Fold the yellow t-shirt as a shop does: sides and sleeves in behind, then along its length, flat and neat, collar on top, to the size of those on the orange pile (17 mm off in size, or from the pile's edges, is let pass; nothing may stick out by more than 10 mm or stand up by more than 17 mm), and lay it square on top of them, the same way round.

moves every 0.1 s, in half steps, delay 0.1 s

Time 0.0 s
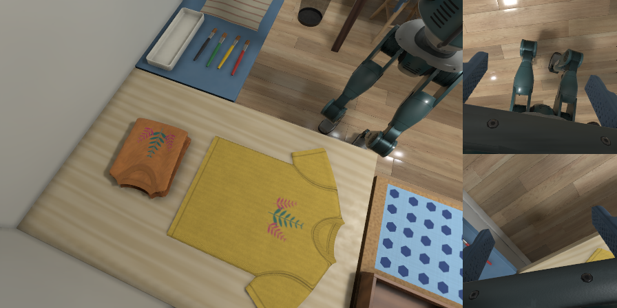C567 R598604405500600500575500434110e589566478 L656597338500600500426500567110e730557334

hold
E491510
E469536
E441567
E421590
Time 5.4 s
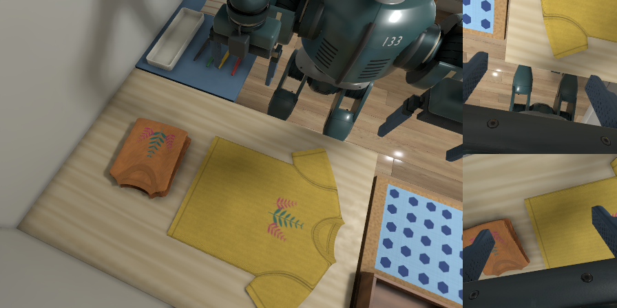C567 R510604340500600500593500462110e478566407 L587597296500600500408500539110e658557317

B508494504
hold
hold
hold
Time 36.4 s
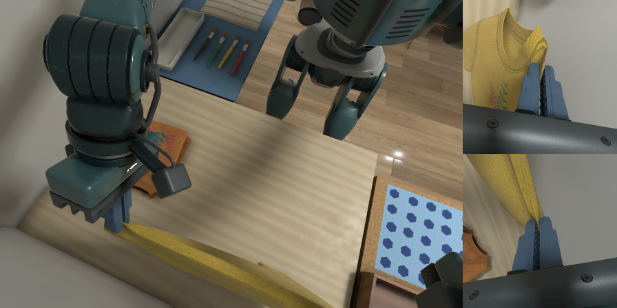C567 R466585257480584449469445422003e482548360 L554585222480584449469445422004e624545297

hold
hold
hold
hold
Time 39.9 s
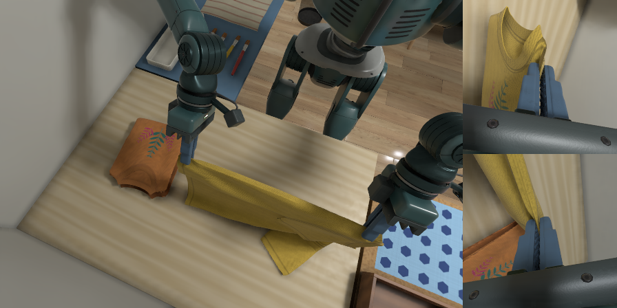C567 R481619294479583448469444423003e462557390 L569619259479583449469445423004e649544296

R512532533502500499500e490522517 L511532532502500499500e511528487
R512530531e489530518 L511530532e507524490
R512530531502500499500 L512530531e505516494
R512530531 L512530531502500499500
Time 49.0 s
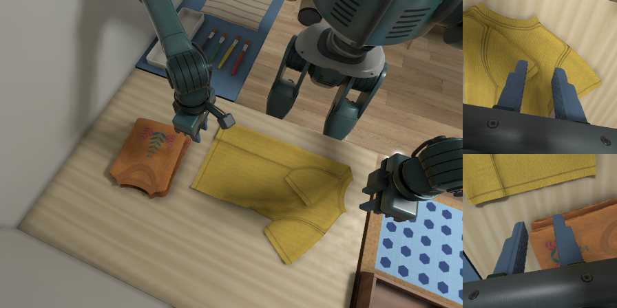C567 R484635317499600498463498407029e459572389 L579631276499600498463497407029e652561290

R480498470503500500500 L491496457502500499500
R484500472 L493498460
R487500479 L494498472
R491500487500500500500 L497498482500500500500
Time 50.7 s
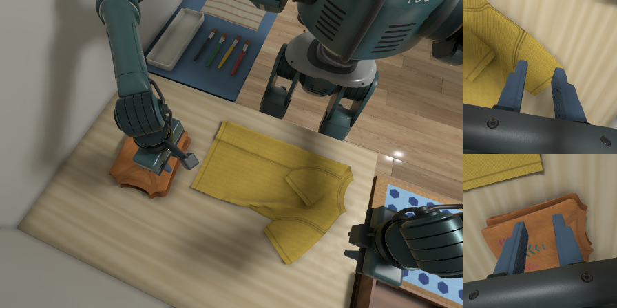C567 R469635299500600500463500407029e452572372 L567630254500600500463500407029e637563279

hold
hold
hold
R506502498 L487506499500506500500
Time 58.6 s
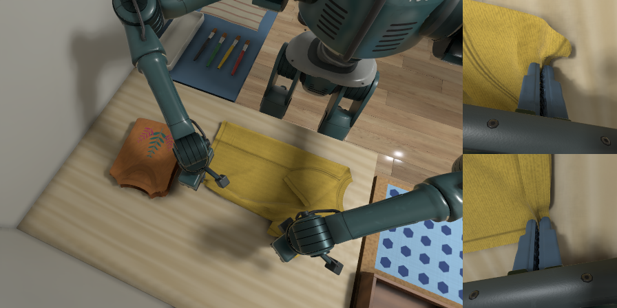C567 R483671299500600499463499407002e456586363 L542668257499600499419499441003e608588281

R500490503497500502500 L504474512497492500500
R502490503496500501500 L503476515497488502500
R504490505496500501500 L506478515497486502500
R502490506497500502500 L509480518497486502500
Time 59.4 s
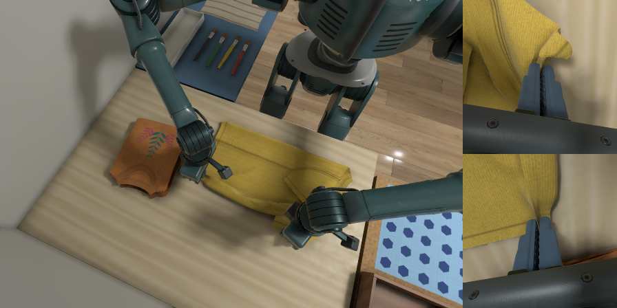C567 R483667301497600493463493408002e454584367 L545658264497600493430493429003e616579279

R503492508494500502500 L509486523495482504500
R503494508494500502500 L509486523495482504500
R503496508494500502500 L509490523495484504500
R505496506494500502500 L508490524495484504500
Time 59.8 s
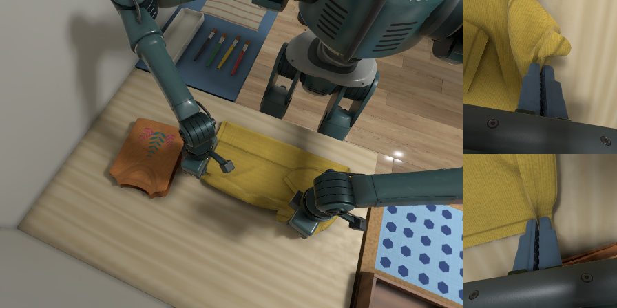C567 R484666303496599489463488408002e453583370 L547655269496599489440489421003e619575278

R503496508494500502500 L508492524495482504500
R502496509494500502500 L511492525496482505500
R503496508494500502500 L511494525495482506500
R503496508495500504500 L509494523495482506500
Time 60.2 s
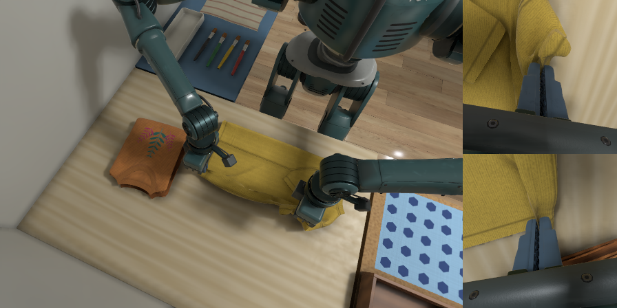C567 R485665305494599485463484409002e452583373 L549653274494599485451484414003e622573278

R503498508495500504500 L508496521495484504500
R502500506494500502500 L509498518497486502500
R502500506 L505498514497490502500
L504498509498494501500
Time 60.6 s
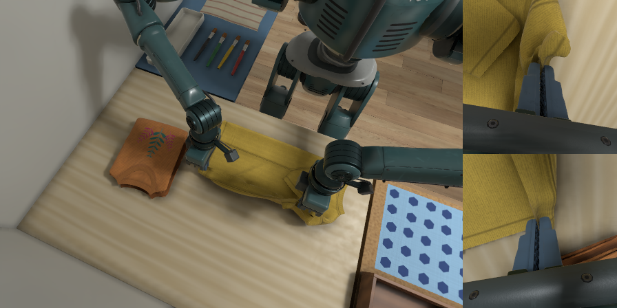C567 R485664306492598481463479409002e451583375 L550652279493598481461480410003e623571278

R501500502 L502500503498496501500e498492501
hold
R500500500498500501500
hold
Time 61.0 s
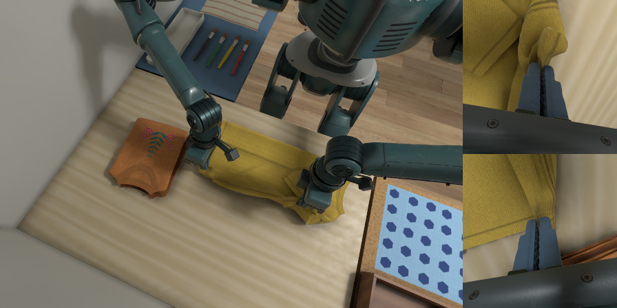C567 R485664306492598481463479409002e451583375 L551652279492598480464478409003e623570278

hold
hold
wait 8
L501496502
R500498500 L502492503
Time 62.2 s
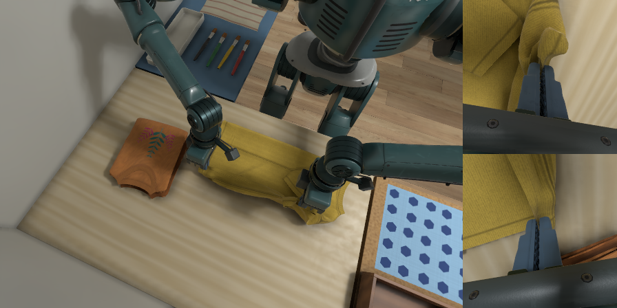C567 R485664306492598480463479409002e451583376 L551652279492598480464479409003e623570278

R501496502 L502486503501498502500
R500494503498500501500 L502482503
R500494503 L505482504500498500500
R501494502497500500500 L505482504498498501500
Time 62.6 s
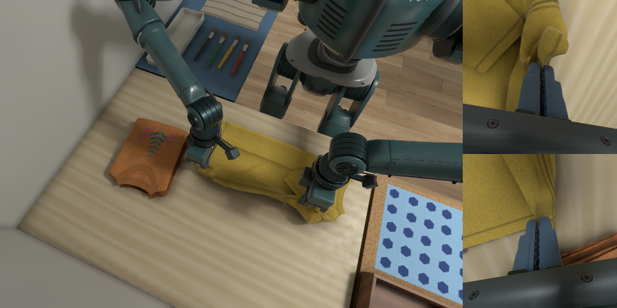C567 R485663307492598480463478410002e451583376 L551650280492598480464479409003e624569278

R501494502 L504482505498496501500
R501494502498500501500 L504482505
R500496503498500501500 L504484505500498500500
R498496501 L504486502
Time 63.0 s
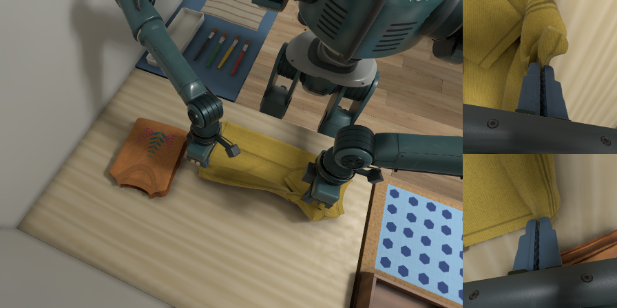C567 R486662307491597478464477410002e450582377 L552646281492598479466478409003e626566279

L503490500
R500498500 L501494502501498502500
hold
hold
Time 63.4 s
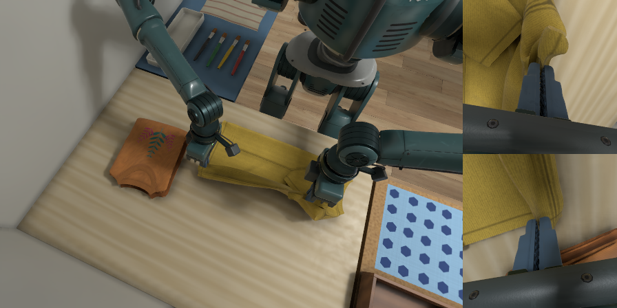C567 R485662307491597478464476410002e450582378 L553644281491598480467478408003e627565279

L500500500
hold
R501500502
R502498503498500501500 L501502504498498501500
R502496506 L503504510498494501500
R504496509496500501500 L506506515497490502500
R504496512 L507508520496488505500
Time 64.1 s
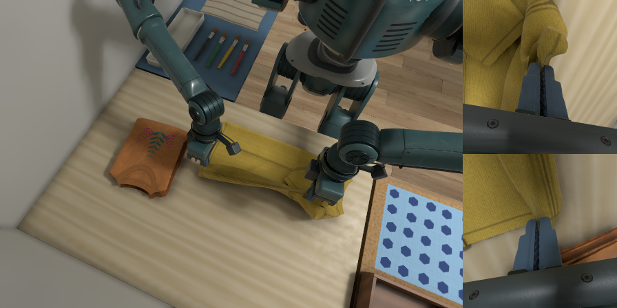C567 R486661308491597478464476410002e450582378 L553644282491597479469477408003e627565279

R506496515497500502500 L508508521496488505500
R505496514497500502500 L507510520496488505500
R507498512496498501500 L507512520496486505500
R507498512496500501500 L507512520496486505500
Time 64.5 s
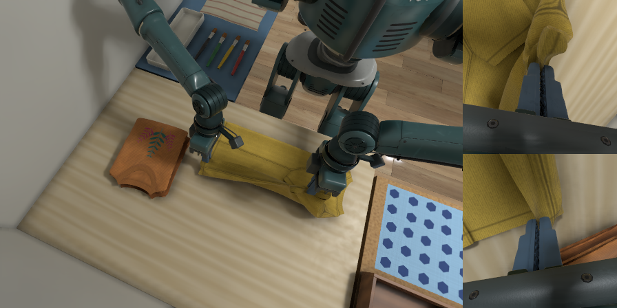C567 R487660311490596475464473411002e449582381 L555646287490596475478474406003e627566279

R505498514497500502500 L506512518496488505500
R505498514497500502500 L506512518496488505500
R505500514496500501500 L506512518496488505500
R505502511494500502500 L506514515496488505500e488504501
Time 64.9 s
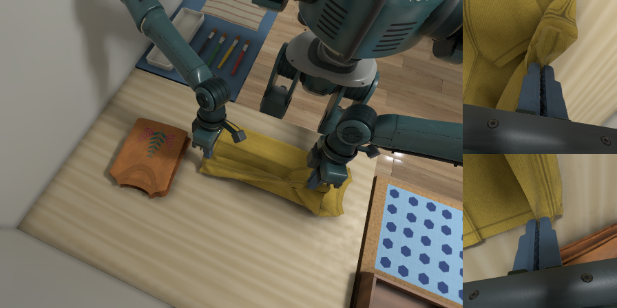C567 R488660314489595472465470412002e449583384 L556648291488595472488471405003e626567278

R505502511 L506516515498488504500
R505502511497500502500 L505516516498488504500
R504504512494500502500 L505518516496488505500
R504506512494500502500 L503518515498488507500
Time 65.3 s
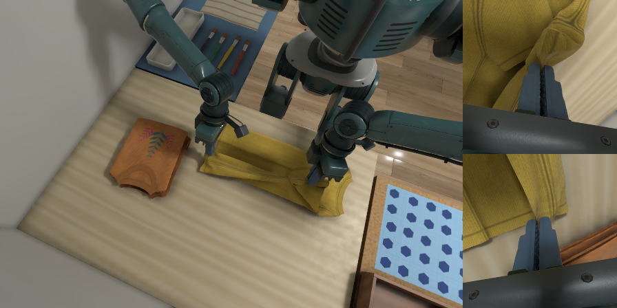C567 R489660316487594469465467413002e449583386 L557652294488594469497469405003e624569278

R505506511496500501500 L503518515498488507500
R504508509497500502500e500502503 L505520514496488505500
R505508511495500504500e500502503 L505520514496490505500
R505508511494500502500e499500506 L504520512496490505500
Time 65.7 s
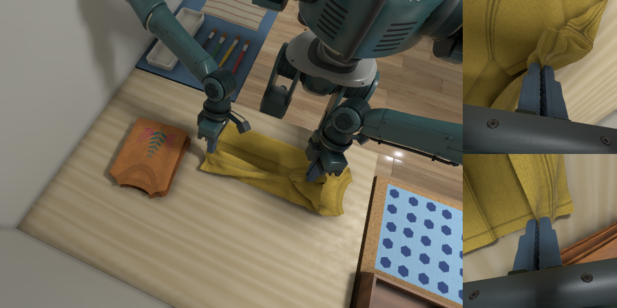C567 R490662318486593466465463414002e448584388 L558656297487593466507467406003e622573278

R503510510496500501500e500506507 L503520510496490505500
R503510510e499506508 L503522510498490507500
R504512509497500502500 L503522510499490506500
R504512509 L503520510498490504500
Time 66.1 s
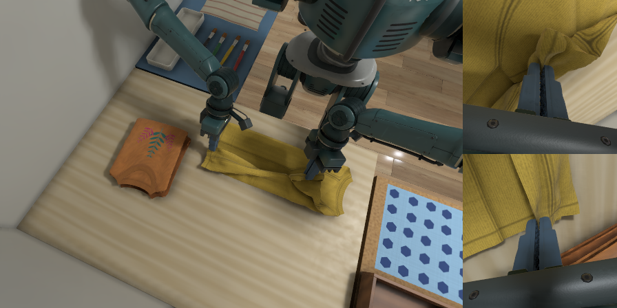C567 R491664321485592463466460415002e448585389 L559660300485592463515465408003e620578278

R504512509497500500500 L503520508498492504500
R503510508497500500500 L502516506498494504500
R502508506 L504512505500496503500
R501506504 L502508503500496503500
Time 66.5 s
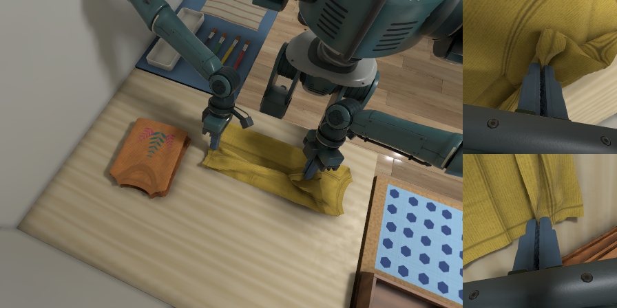C567 R492666322484591461466458416002e448587390 L559664301485591461522465409003e619582278

L500504500
hold
hold
R500500500498500501500
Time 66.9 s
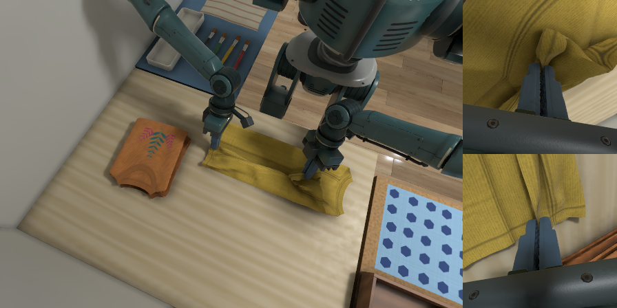C567 R492667323484591461466458416002e448587390 L559665302484590460524465410003e619583278

hold
R499496498502500499500 L499494498500502497500
R499492496 L499488496501504494500
R498486494504500499500 L497480492504506492500
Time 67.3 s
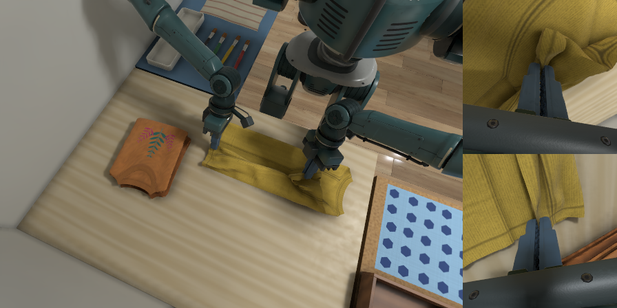C567 R492666323484591461466458416002e448587390 L559665302485591461522465409003e619583278

R498482494506500498500 L497474492505508489500
R497480492506500498500 L497472490505510489500
R494482492506500498500 L496474488503510490500
R496484491506500498500 L495474486503510490500e495466504
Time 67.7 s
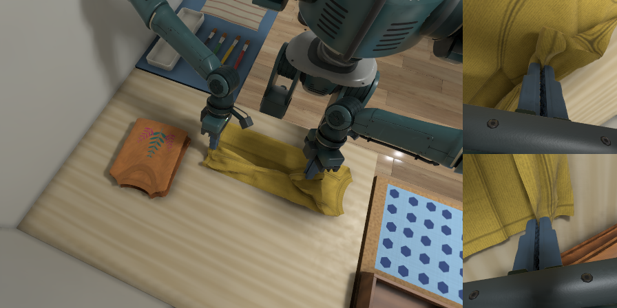C567 R491663321486592465466462414002e448585390 L559659300489593464514466407003e619578278

R496484491506500498500 L493474488503510488500e497470502
R496484491506500498500e501488494 L495474486503510488500e500474503
R496484491506500498500e498484494 L497476485505510489500
R496484491506500498500 L495476484503510490500
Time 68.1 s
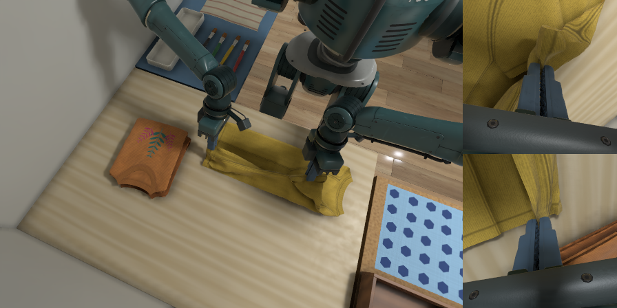C567 R490659320487594469465466413002e448583389 L558654297495594467504467406003e619572279

R495486489506500498500 L494478485502510489500
R495486489506500498500 L492478486503512488500
R495486489506500498500 L494478485506510488500
R495486489508500497500 L494478482506510488500
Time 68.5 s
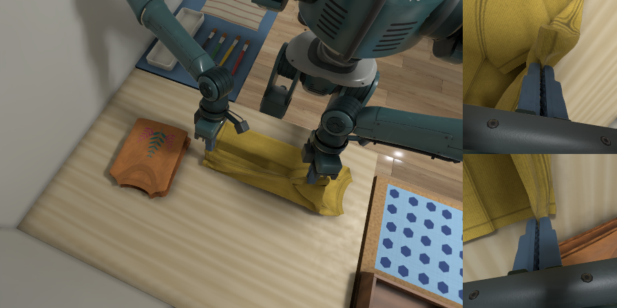C567 R489656317489596473465471411002e448581387 L556649294500595470493470405003e618567279

R495486486508500497500 L494478482506512488500
R494488485506500498500 L493478480506512488500
R493488488506500498500 L492478479503510488500
R493490488508500497500 L490482480503510488500
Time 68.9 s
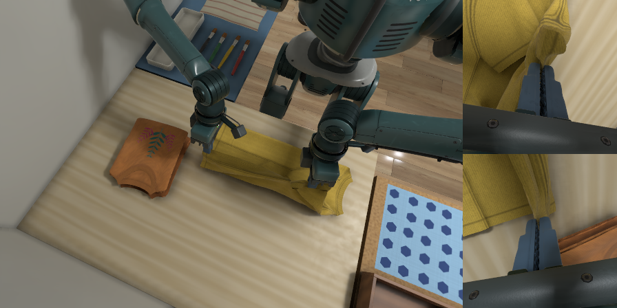C567 R488653315491597478464476410002e449579384 L555644289506596474484475405003e618565280

R494490485508500497500 L492484479506512488500
R493490483508500497500 L493484478506512488500
R493492483508500497500 L492484479506510488500
R491494482508500497500 L490486480506510488500
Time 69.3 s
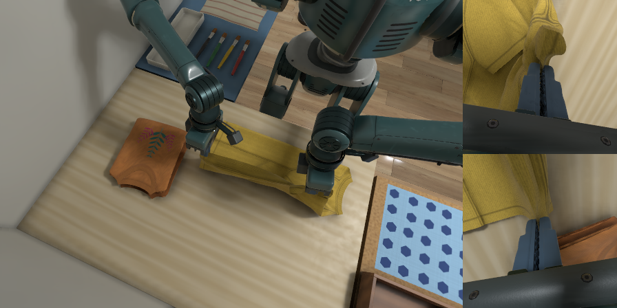C567 R487651311493598484464482409002e449578381 L554641285513596476474480406003e616564281

R491494482508500497500 L491488477509512488500
R494494482508500497500 L492492479509510488500
R495494484508500497500 L494494482508508491500
R495496486506500498500 L495496486505506494500
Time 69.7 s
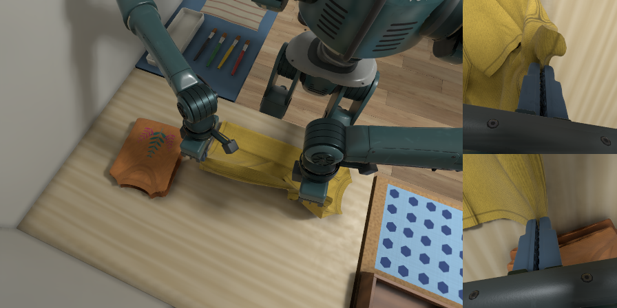C567 R485650307496599489463488408002e450577377 L552638280520596481466489407003e612564281

R496498491 L496498491502504496500
R498500497502500499500
L499500498500502500500
hold
